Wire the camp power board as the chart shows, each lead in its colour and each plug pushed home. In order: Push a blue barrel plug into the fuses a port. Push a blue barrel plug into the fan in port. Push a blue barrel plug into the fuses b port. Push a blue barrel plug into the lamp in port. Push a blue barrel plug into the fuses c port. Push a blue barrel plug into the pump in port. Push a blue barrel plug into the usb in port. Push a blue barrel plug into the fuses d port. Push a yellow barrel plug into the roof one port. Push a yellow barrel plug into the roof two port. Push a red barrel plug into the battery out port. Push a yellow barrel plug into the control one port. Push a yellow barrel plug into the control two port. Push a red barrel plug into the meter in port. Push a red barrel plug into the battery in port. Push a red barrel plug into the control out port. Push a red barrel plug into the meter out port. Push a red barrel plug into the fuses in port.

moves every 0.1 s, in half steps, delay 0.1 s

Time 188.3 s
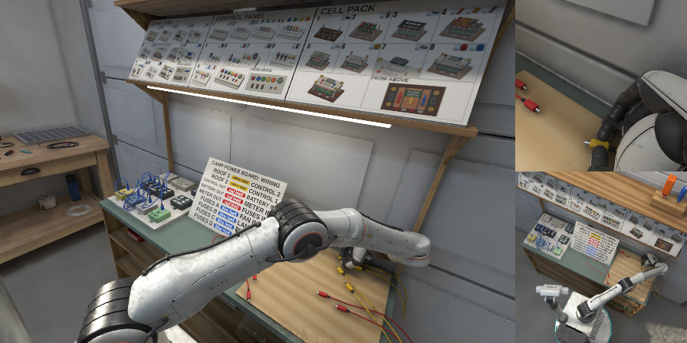C524 R592657419456589514529499596000t525551654i526579657m510564589r486560580l469560572e523570344

R485396481503488485500t501506498i501494497
R477386472501482479500t501507497i501493496
R471386461501476477500t501508496i502492495
R465388453501472475500t501510496i502490495
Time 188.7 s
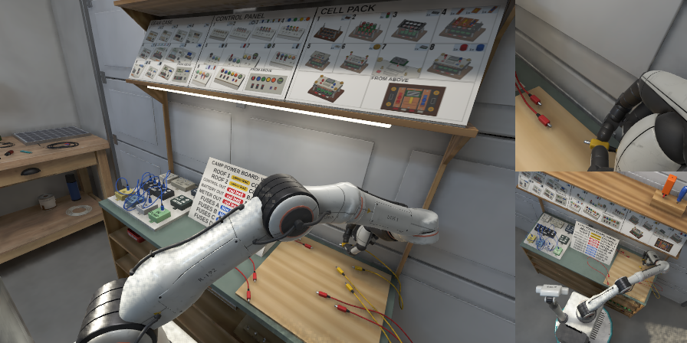C524 R589635414468594513519493598000t525551654i526579656m510564589r486561579l469560572e515555341

R463396447501474477500t501511495i502489494
R460400441499474478500t502511495
R459402436499474478500
R456404434499476478500
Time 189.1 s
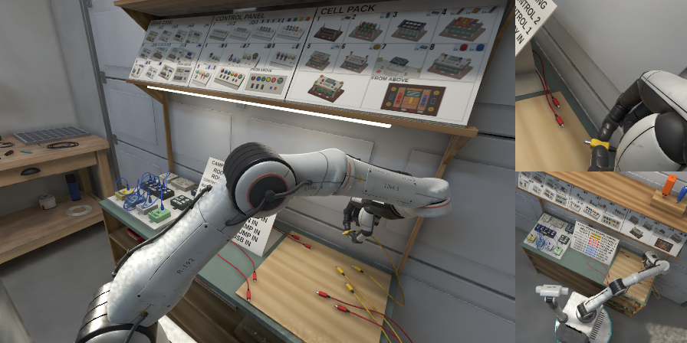C524 R582613401485598509498491600000t525551654i526579656m510564589r486561579l469560572e502538334

R456406432497476478500
R455406430497476476500
R456406432496478474500
R456404434496478474500
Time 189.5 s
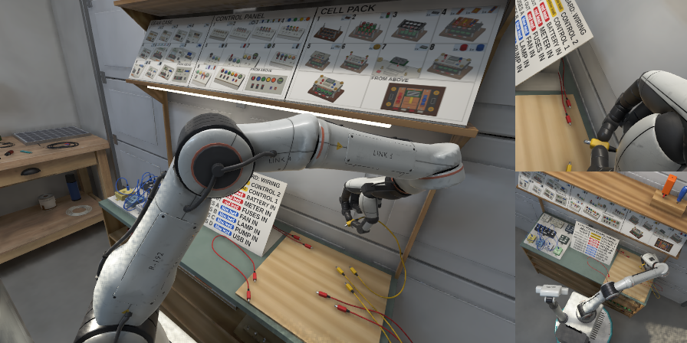C524 R574593386504600507480494598000t525551654i526579656m510564589r486561579l469560572e486526327

R457402438494476473500
R461402443493476471500
R461398447493476467500
R465394455492476465500
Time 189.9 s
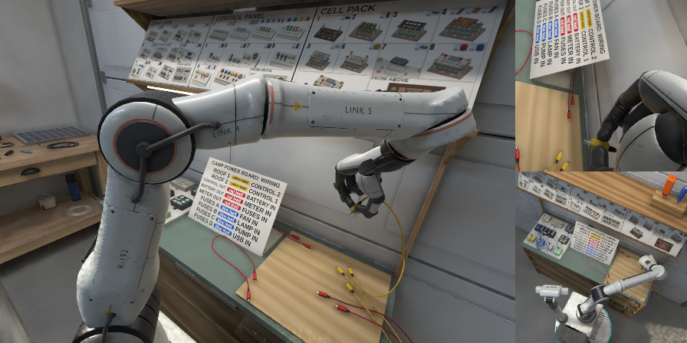C524 R567572373526596507463503593000t525551654i526579656m510564589r486561579l469560572e469519321

R471392461492476465500
R477390472490474463500
R481390482489472461500
R486390491489472461500
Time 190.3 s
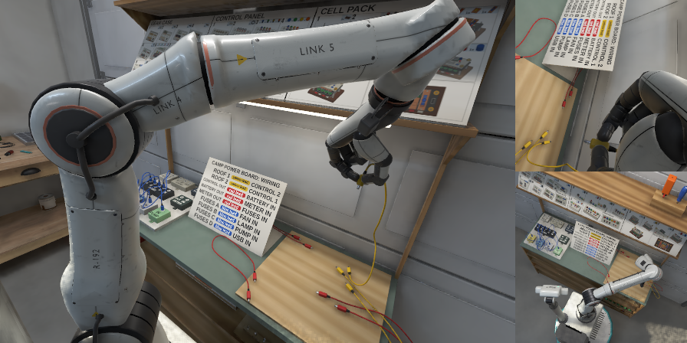C524 R562548366551585510449521583000t525551654i526579656m510564589r486561579l469560572e455516319

R489390496487472462500
R492392500487472462500
R492400500488474464500
R492414500489478470500
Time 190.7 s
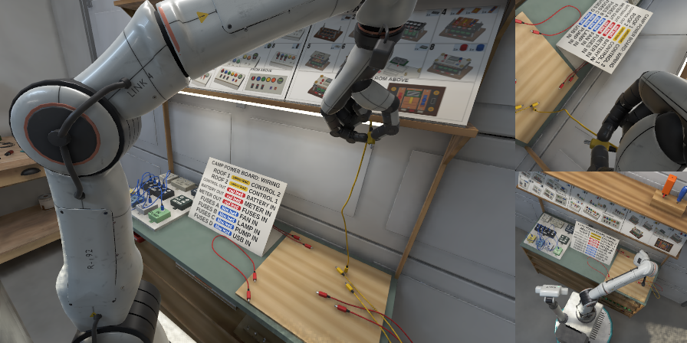C524 R561523365572568517442544569000t525551654i526579656m510564589r486561579l469560572e450516318

R494434501493484477500
R498462500495492487500
R500488500499498494500
Rt501510496i502490495
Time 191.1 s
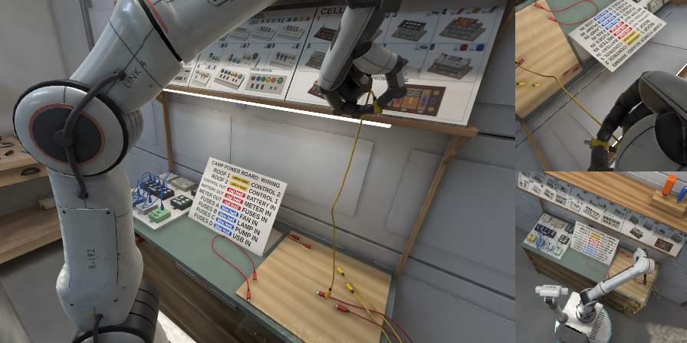C524 R560511366579558521443555561000t525551654i526579656m510564589r486561579l469560572e451516318

Rt501506498i501494497
Rt501504498i501495497
hold
B500502500
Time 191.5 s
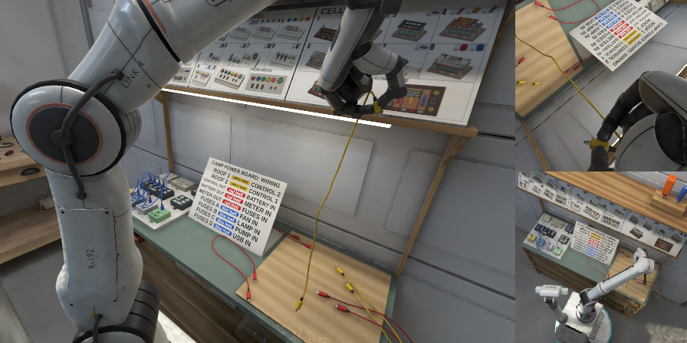C524 R560511366579557521443556561000t525551654i526579656m510564589r486561579l469560572e451516318

B499509500
B497520500
B496531500
B495541500
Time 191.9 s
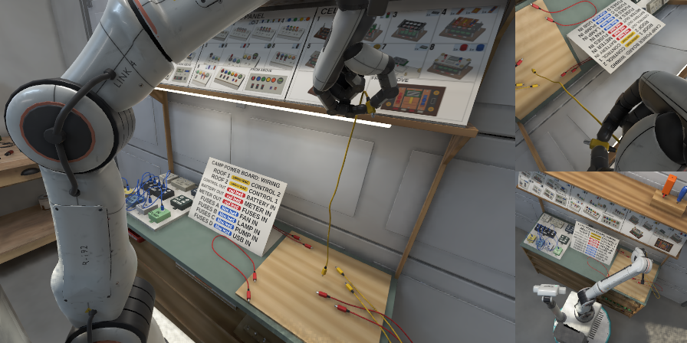C524 R555511368579558522443555561000t525551654i526579656m510564589r486561579l469560572e447516320

B493549500
B492555500
B492560501
B492563501
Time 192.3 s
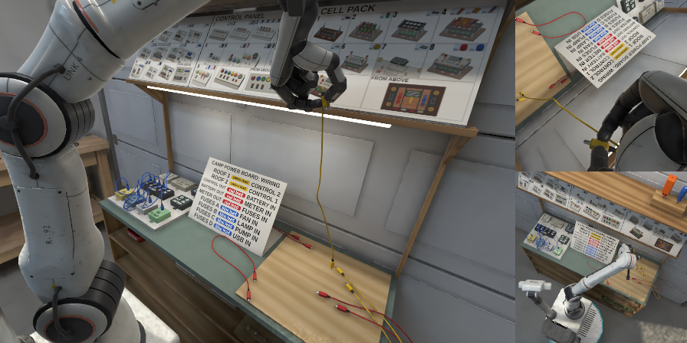C524 R534511378579557522443555561000t525551654i526579656m510564589r486561579l469560572e428516329

B491565500
B491564500
B491562500
B492557500
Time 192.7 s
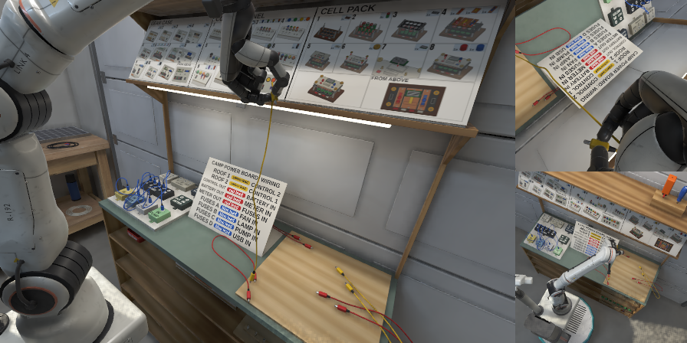C524 R508511391579557522443556561000t525551654i526579656m510564589r486561579l469560572e402516341

B493551500
B494543501
B496533500
B497523500
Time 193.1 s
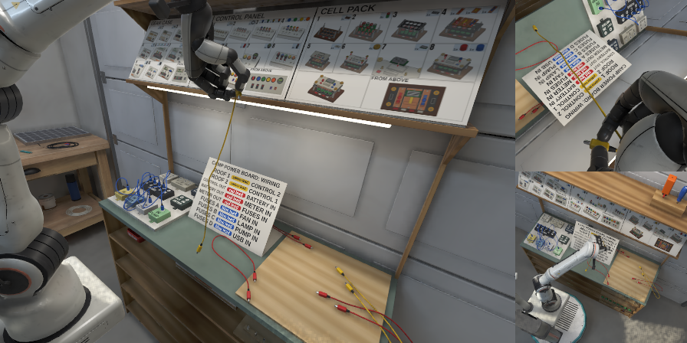C524 R489511400579557522443556561000t525551654i526579656m510564589r486561579l469560572e382516351

B498513500
hold
hold
hold
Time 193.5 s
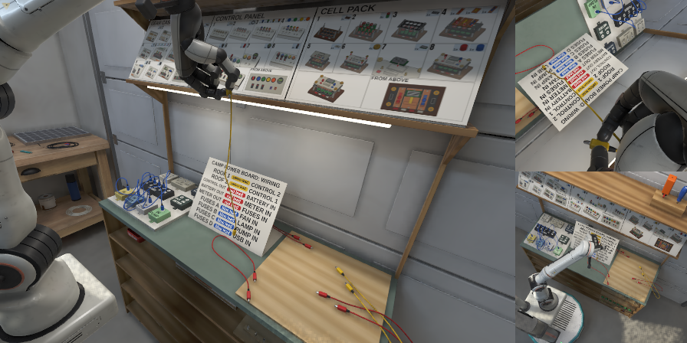C524 R485511402579557521443556561000t525551654i526579656m510564589r486561579l469560572e375516354

hold
hold
hold
R482512510502496502500
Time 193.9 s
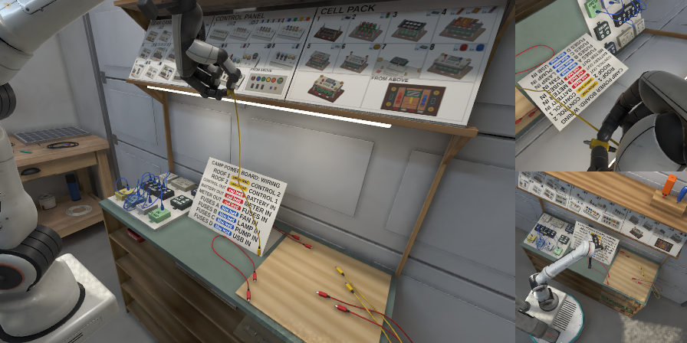C524 R485511402579557522443556561000t525551654i526579656m510564589r486561579l469560572e376516354

R462526523503490505500t501506498i501494497
R442536533506486507500
R432544542508482508500t501508497i501493496
R426550545508480510500t502509496i502491495
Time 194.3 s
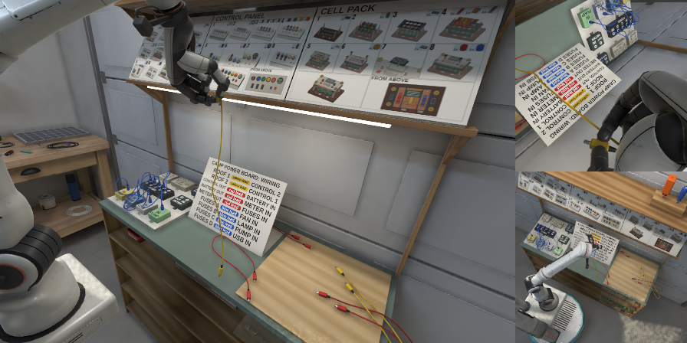C524 R476517408575559529437552558000t525551654i526579656m510564589r486561579l469560572e369516352

R423556550509478512500t501511496i502490495
R422558552509478512500t502512495i503488494
R422558554509476512500t502514494i503487493
R422556554509476514500i502486492
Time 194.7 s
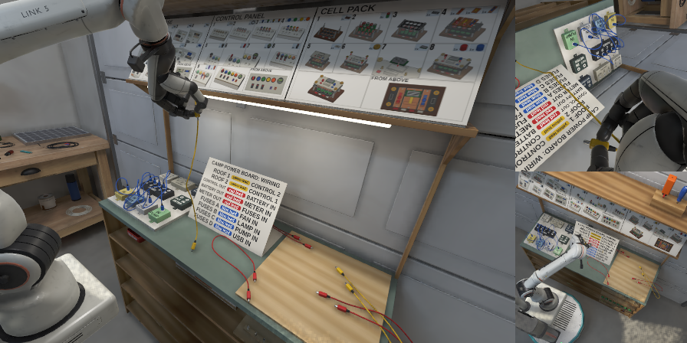C524 R458530420566561544425544550000t525552654i527579656m510564589r486561579l469560572e356517348

R422558554509474514500t502515494i501485492
R420560555509474514500
R420560557509474514500
R420560557509474514500
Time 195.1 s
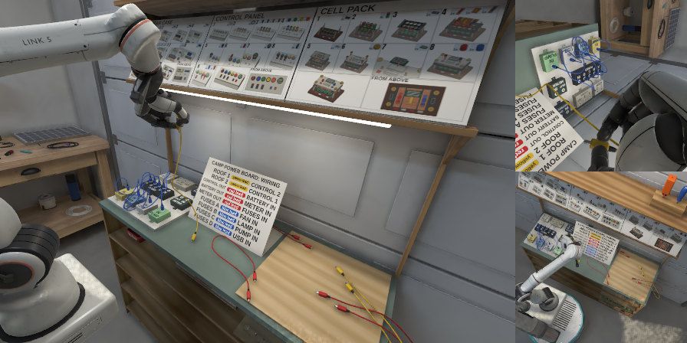C524 R440543432551563558414534539000t524552654i526579657m510564589r486561579l469560572e349519342

R419562557510474516500
R419560559508472517500
R421560559506472517500
R421562559506472519500
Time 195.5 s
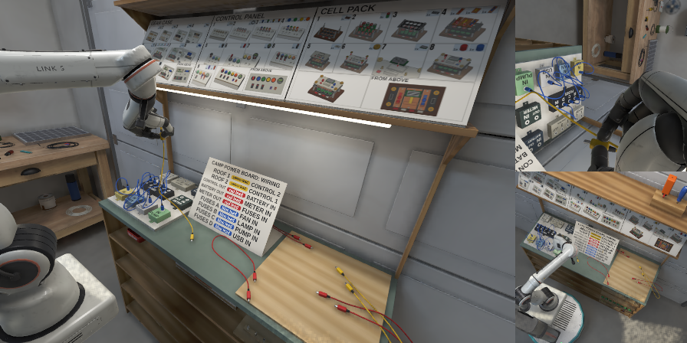C524 R421556445533564569406524523000t524552654i526579657m510564589r486561579l469560572e349520337

R419562559506474519500
R421560559504474518500
R421560561502474518500
R421560561500476518500
